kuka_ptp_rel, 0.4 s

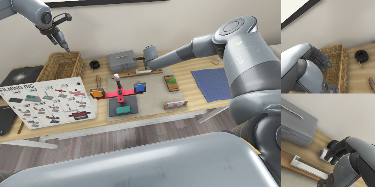R joints 87 45 -118 85 43 -41 105, 701 -156 143, 5 -2 -100, 98 -19 5, 46, tips 17 15 123, 26 78 125, 6 78 124, -13 40 67. L joints 89 70 -83 77 -108 68 -120, 689 299 358, 0 0 -100, -87 -49 0, 40, tips 17 -18 123, 26 -75 124, 6 -75 125, -13 -40 67. Torso joints 720. Base. Head -10 58. Camera 118 -12 700, 52 -9 -85, -17 -98 0

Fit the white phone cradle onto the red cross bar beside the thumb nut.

R: PTP_REL {A1 -7.05, A2 -3.90, A3 -1.62, A4 -16.64, A5 0.43, A6 17.20, A7 -10.68}
L: PTP_REL {A1 -0.03, A2 0.14, A3 0.01, A4 0.11, A5 0.02, A6 -0.06, A7 -0.01}
L: GRIP(40.1)
